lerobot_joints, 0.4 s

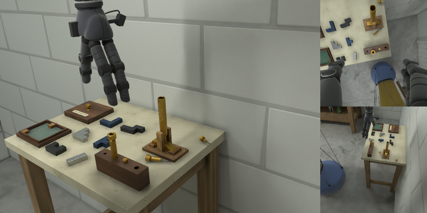R joints 125 17 -122 111 -59 24 -68, 689 0 264, 0 0 -100, -36 -93 0, 152, tips 0 -92 177, 15 90 178, -15 90 178. Torso joints 680. Camera 188 -532 509, 74 54 -40, 56 -83 -7
{"j1.pos": 124.9, "j2.pos": 16.8, "j3.pos": -122.0, "j4.pos": 111.0, "j5.pos": -58.9, "j6.pos": 23.8, "j7.pos": -67.6, "grip.pos": 100, "thumb_x.pos": 0.0, "thumb_y.pos": -91.8, "thumb_z.pos": 176.7, "index_x.pos": 15.2, "index_y.pos": 90.2, "index_z.pos": 178.2, "middle_x.pos": -15.2, "middle_y.pos": 90.2, "middle_z.pos": 178.2, "t1.pos": 679.7}

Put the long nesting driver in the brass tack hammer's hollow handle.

{"j1.pos": 123.7, "j2.pos": 15.1, "j3.pos": -126.5, "j4.pos": 112.6, "j5.pos": -53.4, "j6.pos": 20.1, "j7.pos": -95.8, "grip.pos": 88, "thumb_x.pos": 0.0, "thumb_y.pos": -78.5, "thumb_z.pos": 176.4, "index_x.pos": 15.2, "index_y.pos": 76.3, "index_z.pos": 178.0, "middle_x.pos": -15.2, "middle_y.pos": 76.2, "middle_z.pos": 178.0, "t1.pos": 680.3}
